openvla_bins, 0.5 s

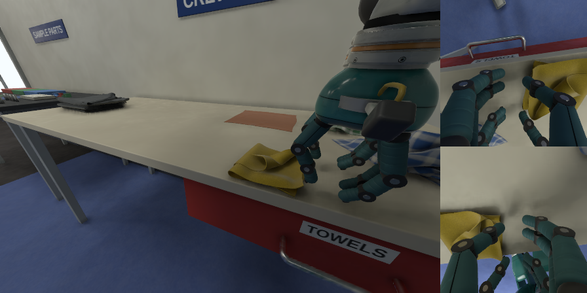R 210 17 280, -8 92 38, 82 28 -50, 27, tips 0 -23 145, 12 21 147, -12 21 146. L 160 50 215, 3 86 51, -81 -28 51, 27, tips 0 22 145, 12 -21 147, -12 -21 146. Base. Head 0 26. Camera 975, 0 -90 -44

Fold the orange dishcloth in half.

125 99 116 127 130 126 55 128 128 128 128 128 128 128 128 128 125 99 116 127 129 127 54 128 128 128 128 128 128 128 128 128 128 128 128 128 128
